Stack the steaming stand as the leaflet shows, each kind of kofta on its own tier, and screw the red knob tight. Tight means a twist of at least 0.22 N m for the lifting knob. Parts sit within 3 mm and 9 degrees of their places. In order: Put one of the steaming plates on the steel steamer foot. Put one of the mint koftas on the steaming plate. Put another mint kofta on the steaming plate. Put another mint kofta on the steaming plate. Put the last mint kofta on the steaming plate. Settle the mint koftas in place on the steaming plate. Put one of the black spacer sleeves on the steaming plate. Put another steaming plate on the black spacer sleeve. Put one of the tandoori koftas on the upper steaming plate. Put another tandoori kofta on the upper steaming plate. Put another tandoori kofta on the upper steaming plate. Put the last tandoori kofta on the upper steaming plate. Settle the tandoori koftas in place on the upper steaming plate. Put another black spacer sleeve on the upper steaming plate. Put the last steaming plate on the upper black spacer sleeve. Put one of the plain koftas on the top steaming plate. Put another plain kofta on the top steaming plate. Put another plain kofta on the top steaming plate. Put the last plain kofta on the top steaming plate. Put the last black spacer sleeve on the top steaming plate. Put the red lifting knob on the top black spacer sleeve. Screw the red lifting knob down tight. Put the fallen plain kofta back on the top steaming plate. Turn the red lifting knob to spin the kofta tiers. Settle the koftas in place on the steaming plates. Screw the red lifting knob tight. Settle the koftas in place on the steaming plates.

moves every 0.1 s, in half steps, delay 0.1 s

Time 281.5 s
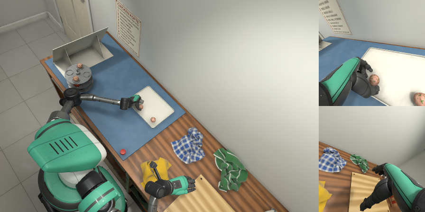C559 R555761300523597507593476528096t515488623i521606624m504606625r487607622l472604602e512769220 L506828444542591497494499400028t515483624i515423625m506456574r490460566l479461560e400794432

L500508500t500497500i500504500
Lt500497500i500504500
Lt500497500i500504500
Lt500496500i500504500
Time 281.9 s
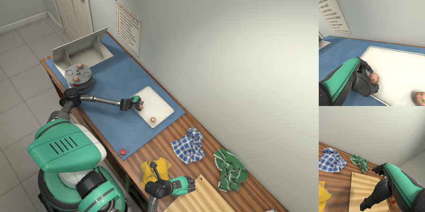C559 R555761300523597507593476528096t515488623i521606624m504606625r487607622l472604602e512769220 L506830444542591497494499400022t515479624i515427625m506456574r490460566l479461560e399795431

hold
Lt500499500i500501500
Lt500495499i500505499m500500498r500499499l500500499
Lt501491498i501509498m500500497r500500497l501500497
hold
Lt500490498i501510498m500500497r500500497l501499497
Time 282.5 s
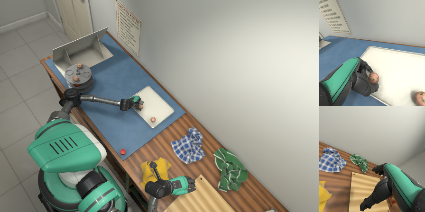C559 R555761300523597507593476528096t515488623i521606624m504606625r487607622l472604602e512769220 L506830444542591497494499400019t515477624i515429625m506456572r490460564l479461558e399795431

L496488501i501510498m500500497r500500497l501500497
L491468503m500500497r500500497
L470448509500498500500t501490498i501510498m500500497r500500497l500500498
L440440519500496500500m501500497r500500497l500500498e449466510
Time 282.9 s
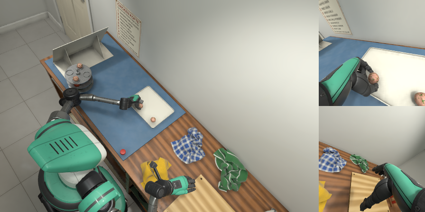C559 R556762300523597507593476528096t515488623i521606624m504606625r487607622l472604602e512769220 L505826444542591497494499400019t515477624i516430625m506456569r490460561l479461555e399794432

L406446529500494500500m501500497l500500498e412460507
L379458536500494500500
L366466537m500500497r500499498l500499499
L362466535
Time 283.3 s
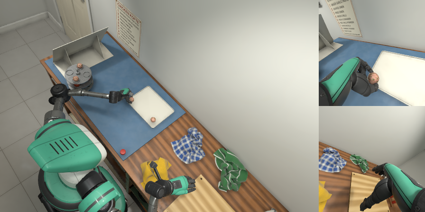C559 R556761301523597507593476528096t515488623i521606624m504606625r487607622l472604602e512769220 L485816450543590499499499400019t515477624i516430625m507456565r490460558l479461553e383787432

L365460533500504503500
L366452528500508503500t502489498i501510498m500499499r499499499l500499499
L368446527500510500500
L369442526500508500500e386422399
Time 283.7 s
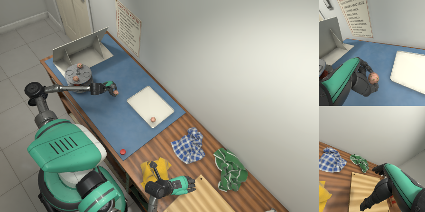C559 R555762301523597507593476528096t515488623i521606624m504606625r487607622l472604602e512769220 L458807456542591498495500400019t515477624i515430625m507456563r490459557l478459552e355774423

L371438524500506500500r500498499l500499499e406440393
L372438523
L369440523
L369444523
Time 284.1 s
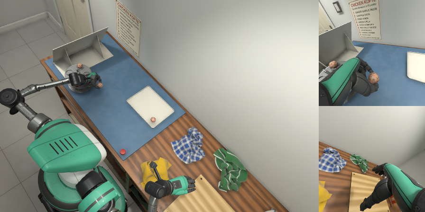C559 R555761300523597507593476528096t515488623i521606624m504606625r487607622l472604602e512769220 L432795461542591497492500400019t516476624i515430625m507455563r490457556l478458551e335761402

L369446526499498501500
L368452533499496501500e472510433
L368466541500496500500
L372480554500496500500
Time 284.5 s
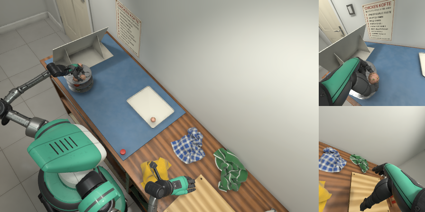C559 R555761300523597507593476528096t515488623i521606624m504606625r487607622l472604602e512769220 L406785467542591497494500400019t516476624i515430625m507455563r490457556l478458550e327759384

L385502565
L406524576
L438538571
L465536556500502500500
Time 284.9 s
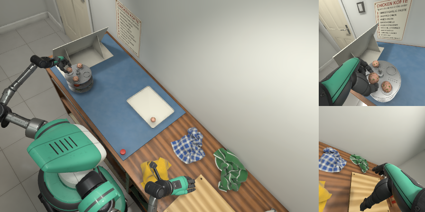C559 R555761300523597507593476528096t515488623i521606624m504606625r487607622l472604602e512769220 L384786480542590497495499400019t516476624i515430625m507455563r490457556l478458550e325762381

L487526535
hold
hold
hold
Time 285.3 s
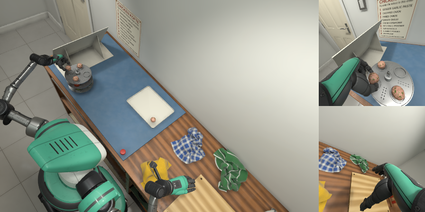C559 R555761301523597507593476528096t515488623i521606624m504606625r487607622l472604602e512769220 L381791486543590497494499400019t516476624i515430625m507455563r490457556l478458550e327764386

L500500500501500501500
L500500500
hold
hold
hold
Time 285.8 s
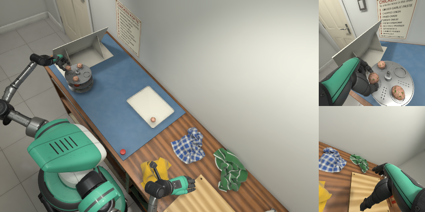C559 R555761300523597507593476528096t515488623i521606624m504606625r487607622l472604602e512769220 L381791486542591497494500400019t516476624i515430625m507455563r490457556l478458550e327764386

hold
L497514500t500492499i501508499
L497530500t500494499i500506499l500500501
L497536500t500495499i500505499m500500501r500500501l501501501
L499532499t500496499i500504499m500500502r500501502l501501502
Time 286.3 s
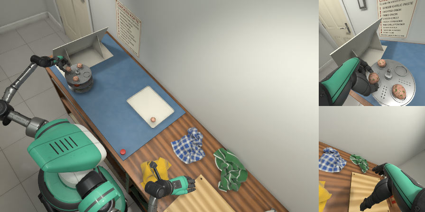C559 R555761300523597507593476528096t515488623i521606624m504606625r487607622l472604602e512769220 L380795486542591497494500400019t515477624i515430625m507455563r490457556l478458551e326764385

L500520500t500497499m500501503r500501503l501501502
Li500503500m500501503l500501502
L500502500m500501503r500501502l500501502
L500500500t500497500m500500503r500501502
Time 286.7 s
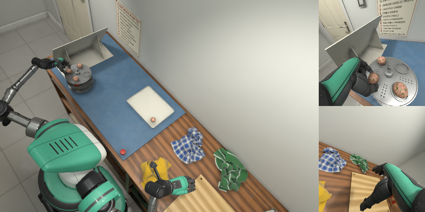C559 R555761300523597507593476528096t515488623i521606624m504606625r487607622l472604602e512769220 L380798486542591497494500400020t515477624i515429625m507456566r490458559l478459553e326764385

Ll501500502
Li501503499r500500502
Lm500500501
hold
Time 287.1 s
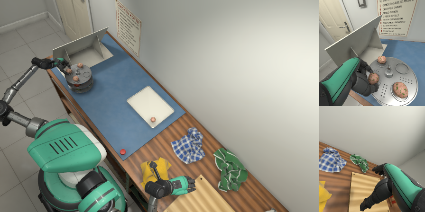C559 R555761300523597507593476528096t515488623i521606624m504606625r487607622l472604602e512769220 L380798486542591497494500400020t515478624i515429625m507456568r490459561l479460555e326764385

Li500502500m500500501
hold
Ll500501501
Lt500498499
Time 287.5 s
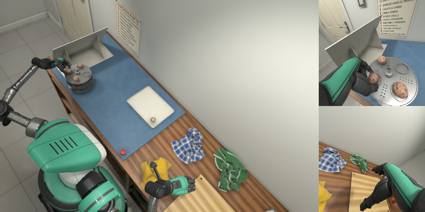C559 R555761300523597507593476528096t515488623i521606624m504606625r487607622l472604602e512769220 L380798486542591497494500400020t515477624i515429625m507456569r490459562l479460555e326764385

hold
Lt500499500i500502500
Lt500499500i500501500
Lt500501500i500499500l500499500
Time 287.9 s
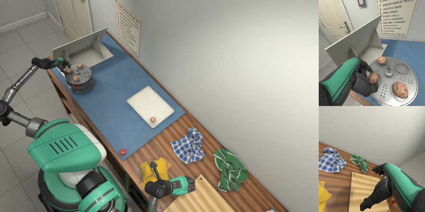C559 R555761300523597507593476528096t515488623i521606624m504606625r487607622l472604602e512769220 L380798486542591497494500400020t515478624i515429626m507456569r490459562l479461556e326764385

Lt500501500i500498500
Lt500502500i500497500
Lt500503500i500497500
Lt500505500i500496500m500500502r500500502l500501501
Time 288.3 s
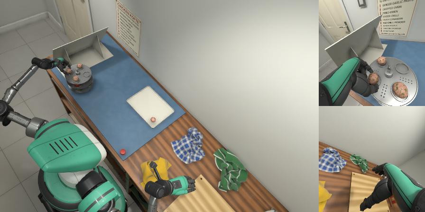C559 R555761300523597507593476528096t515488623i521606624m504606625r487607622l472604602e512769220 L380798486542591497494500400023t515479624i515426626m507456569r490459562l478460556e326764385

Lm500500503l500500502
Lm500500504r500500502
Lr500500502l500500502
hold
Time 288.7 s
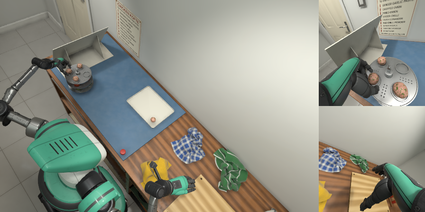C559 R555761300523597507593476528096t515488623i521606624m504606625r487607622l472604602e512769220 L380798486542591497494500400029t515483624i515423626m507456573r490459564l478460558e326764385

hold
L504478499r500501501l501501501
L514456500
L542438501500502500500
L574438499499504501500
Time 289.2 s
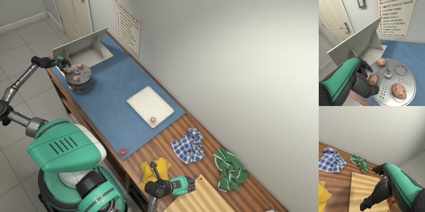C559 R555761300523597507593476528096t515488623i521606624m504606625r487607622l472604602e512769220 L381794486542591497494500400029t515484624i515423626m507456574r490460566l479461560e326764385

L609452492500508503500e523496553
L629476484500510503500t500502500i500498500e527502557
L636498472501512504500t500503500i500497500
L631516458501512504500
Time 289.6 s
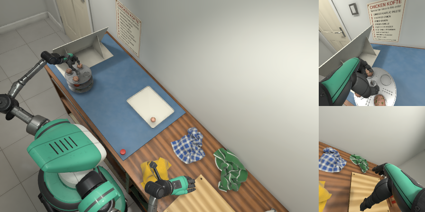C559 R555761300523597507593476528096t515488623i521606624m504606625r487607622l472604602e512769220 L401785485541591495490500401030t515484624i515423626m507456574r490460566l479461560e331762395

L627526445501512504500
L620534435501510504500
L617538429500510506500
L615540426501510507500
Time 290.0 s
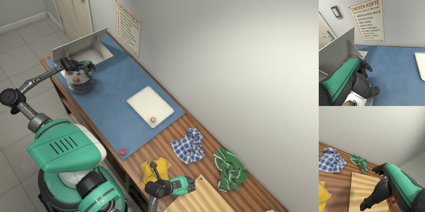C559 R555761300523597507593476528096t515488623i521606624m504606625r487607622l472604602e513769220 L427790475537593493482500402033t514486624i515420626m507456574r490460566l479461560e336763404

L615542426501508507500
L615540426503504506500
L616538427503502506500
L619536430501502507500
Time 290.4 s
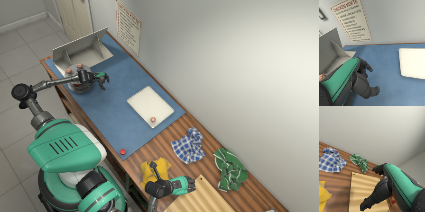C559 R555761300523597507593476528096t515488623i521606624m504606625r487607622l472604602e513769220 L450798460532594492477500403033t514486624i515420626m507456574r490460566l479461560e347768416

L622532433501500507500e629560571
L623530435501496507500e642552558
L623528435503494506500
L623530435503494506500
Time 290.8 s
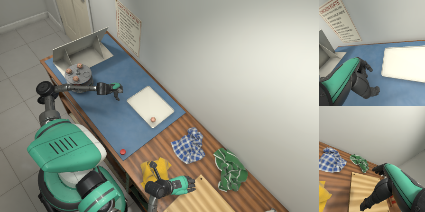C559 R555761301523597507593476528096t515488623i521606624m504606625r487607622l472604602e512769220 L474805446528596493477500403033t514486624i515420626m507456574r490460566l479461560e371780431

L624528436501496504500
L626530435501496504500e651522493
L626532435501494504500e646514479
L622532436501494504500e639510466
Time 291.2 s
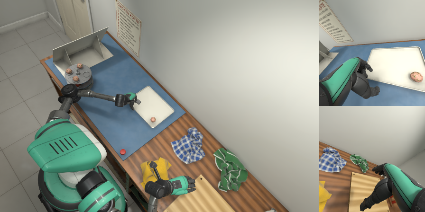C559 R555761300523597507593476528096t515488623i521606624m504606625r487607622l472604602e512769220 L499811433524597495481499402033t514486624i515420626m507456574r490460566l479461560e402787433

L613530439501494504500e624506456
L602530444e607504453
L576522458500496500500e577502459
L550518471500498500500
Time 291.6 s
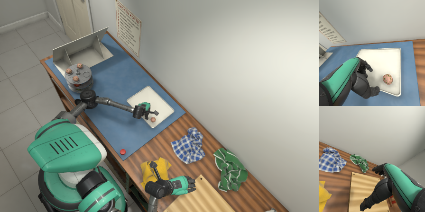C559 R556761300523597507593476528096t515488623i521606624m504606625r487607622l472604602e513769220 L522817421521598497485500401033t514486624i515420626m507456574r490460566l479461560e428788425

L524506488
L509502497
hold
hold
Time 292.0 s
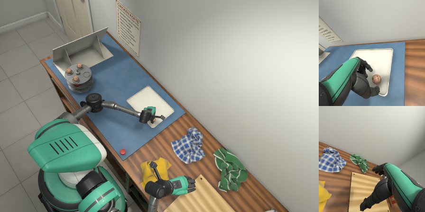C559 R556761300523597507593476528096t515488623i521606624m504606625r487607622l472604602e513769220 L528820417520598497486500401033t514486624i515420626m507456574r490460566l479461560e435789421

hold
hold
L501504510
L502512517
L503528514
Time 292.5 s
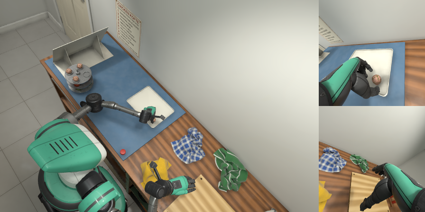C559 R555761300523597507593476528096t515488623i521606624m504606625r487607622l472604602e512769220 L529820418521598497486500401033t514486624i515420626m507456574r490460566l479461560e435789421

L503542506t500496500i500503500
L500544500t500494500i500505500
L500534500i500505500
L499520499t500496500i500506500
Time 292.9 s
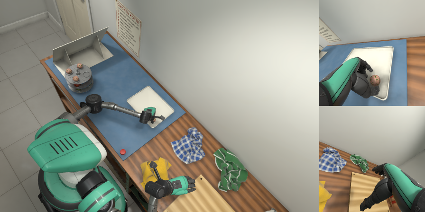C559 R556762300523597507593476528096t515488623i521606624m504606625r487607622l472604602e512769220 L529827420520598497486500401029t515484624i515423626m507456574r490460566l479461560e434792421

L500508500t500496500i500506500
Li500506500
Lt500496500i500506500
Lt500499500i500503500
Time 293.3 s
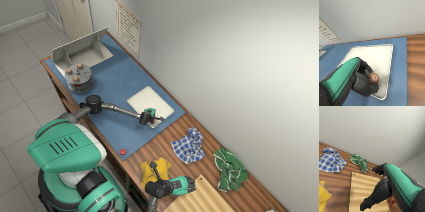C559 R555761300523597507593476528096t515488623i521606624m504606625r487607622l472604602e512769220 L529830420521598497486500401022t515479624i515429626m507456574r490460566l479461560e434793421

Lt501495499i501506498r500500499l500499499
Lt501490498i502510497m500500497r500500497l500500497
Lt501488498i502512497l501500497
Li501511498m500500497r500500497l501500497
Lt501488498m500500497r500500497l501499497
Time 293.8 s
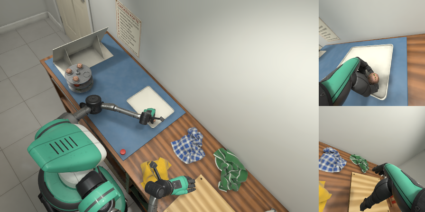C559 R555761300523597507593476528096t515488623i521606624m504606625r487607622l472604602e512769220 L529830420521598497486500401020t515479624i516431625m507456571r490460563l479461558e434793421

Lm500500497
L496488501m500500497r500500497l500500498
L493470504m500500497r500500497l500500498
L473452515500502500500e476478521
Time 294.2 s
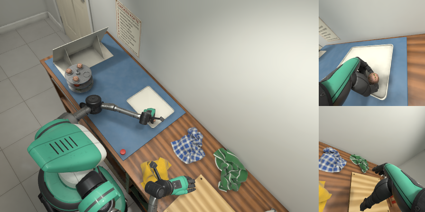C559 R555762300523597507593476528096t515488623i521606624m504606625r487607622l472604602e512769220 L529829420520598497486500401020t515478624i515431626m507456568r490460560l479460555e434793421

L443444530500506500500m500500497r500499498l500499498e445476538
L411450546500510500500e410482550
L390464558500512500500e383490548
L380474565499514501500m500499498r499499499l500499499e365490541
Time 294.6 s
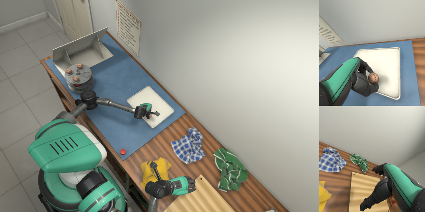C559 R556762300523597507593476528096t515488623i521606624m504606625r487607622l472604602e513769220 L519820425521598497482500402020t515478624i515431626m507456565r491459558l479460552e424789427

L376480567499514501500e355486531
L377480565499516501500
L378474564500516500500r500498499
L380466565500516500500
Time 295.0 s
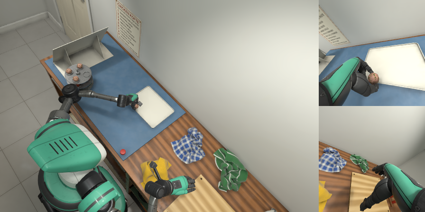C559 R555762300523597507593476528096t515488623i521606624m504606625r487607622l472604602e512769220 L495815438520598494473500404020t515478624i515431626m507455563r490459557l478459551e396787434

L381462564499516501500
L381458564499516501500
L384458564500516500500
L384456564500516500500
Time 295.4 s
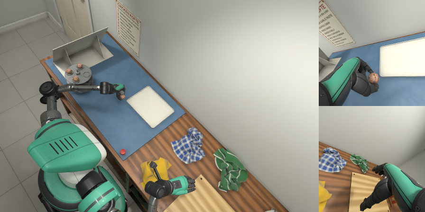C559 R555761300523597507593476528096t515488623i521606624m504606625r487607622l472604602e512769220 L471808451519598491462499407020t515478624i515431626m507455563r490457556l478459551e368779429

L385456565500516500500
L385458565500516500500
L384460567500516500500e435468443
L381466567500514500500
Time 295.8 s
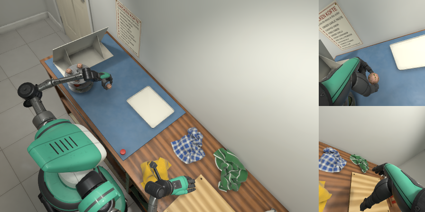C559 R555761300523597507593476528096t515488623i521606624m504606625r487607622l472604602e512769220 L448799464519598490452500412020t515478624i515431626m507455563r490457556l478459551e348769417

L383468568500514500500
L385476565500514503500
L394480560501514501500
L411486549500512500500
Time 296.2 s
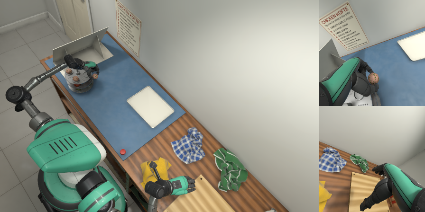C559 R555761300523597507593476528096t515488623i521606624m504606625r487607622l472604602e512769220 L424793478517598488444500417020t515478624i515431626m507455563r490457556l478459551e340765409

L437492535500508500500
L464496520
L484500510501502501500
hold
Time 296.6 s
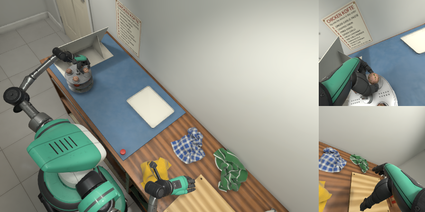C559 R555761300523597507593476528096t515488623i521606624m504606625r487607622l472604602e512769220 L410791485517598487439500421020t515478624i515431626m507455563r490457556l478459551e338765407

hold
hold
hold
L501514499t499492498i501509498
L503528500t499494499i501507499
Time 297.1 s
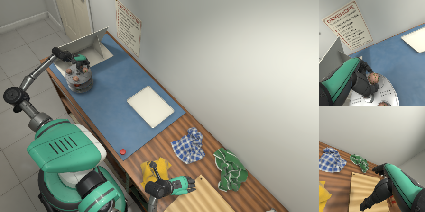C559 R555761300523597507593476528096t515488623i521606624m504606625r487607622l472604602e512769220 L409791486516598487438500421020t515478624i515431626m507455563r490457556l478459551e338765407

L501536501t499495499i501506499m500500501r500500501
L501530501t501495499i501505499m500501502r500501502l500500501
L500520500t501496499i501504499m500501503l500501502
L499510499m500501503r500501502l501501502
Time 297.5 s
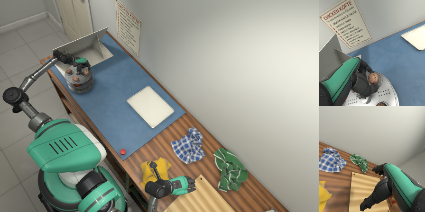C559 R555761301523597507593476528096t515488623i521606624m504606625r487607622l472604602e512769220 L410798486516598487438500421020t514479624i515431626m507456564r490458557l478459552e337765406

Lt500497499i500503499m500500503r500501502l501501502
Lt500497500r500501502l501500502
Lm499500502r500500502l500500502
Lr500500502
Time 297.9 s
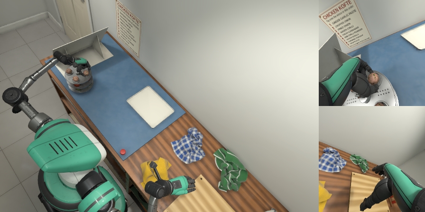C559 R555761300523597507593476528096t515488623i521606624m504606625r487607622l472604602e512769220 L409799485516598487438500421021t514479624i515431625m507456567r490459560l479460554e337765406

Lm500500502
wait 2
L501498499l501500501
hold
L501500499i500503500r500500501
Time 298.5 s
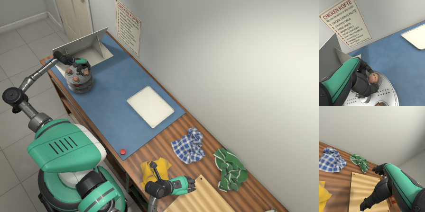C559 R555761300523597507593476528096t515488623i521606624m504606625r487607622l472604602e512769220 L410798485516598487438500421021t514479624i515431625m507456569r490459561l479460556e337765406

hold
hold
hold
L500500500
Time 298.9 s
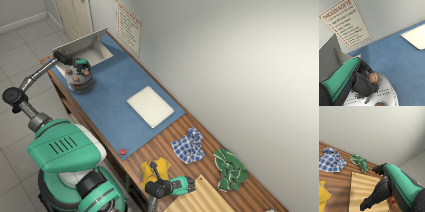C559 R555761300523597507593476528096t515488623i521606624m504606625r487607622l472604602e512769220 L410799485516598487438500421021t514479624i515430626m507456569r490459562l479460556e337765406

hold
hold
L500500500
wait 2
L500500500t500499500i500502500
Lt499500500i500501500
Lt500501500i500499500
Lt500502500i500498500
Lt500503500i500497500
Lt500503500i500497500
Lt500504500i500494500m500500502r500500502l500501501
